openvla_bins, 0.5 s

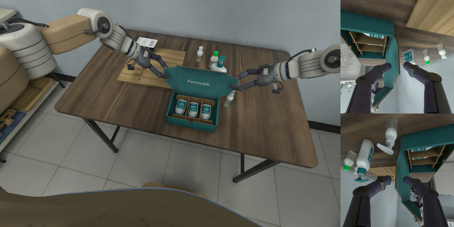R 257 -125 623, -62 5 79, -51 74 -44, 24, tips 0 -20 146, 0 20 147. L -16 -177 655, 72 30 62, -9 -85 51, 24, tips 0 21 146, 0 -20 146. Base. Head 12 57. Camera 632, 0 -54 -84

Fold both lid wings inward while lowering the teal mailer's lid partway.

128 128 128 128 128 128 11 128 136 128 128 121 128 128 128 128 128 128 128 15 128 120 128 128 134 128 128 128 128 128 128
